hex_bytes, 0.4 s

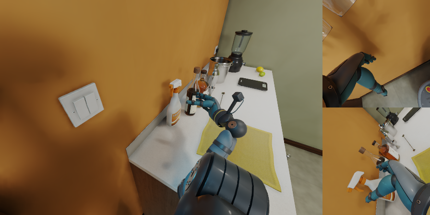R 151 330 500, -81 5 58, 58 17 80, 96, tips 15 -10 124, 21 104 125, 4 103 126, -13 104 122, -28 102 104. L -292 657 -126, 0 100 0, 85 0 -52, 96, tips 15 12 123, 21 -106 124, 4 -106 125, -13 -107 122, -28 -104 102. Camera 1454, 0 61 79, 100 0 0

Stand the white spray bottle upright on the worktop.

done
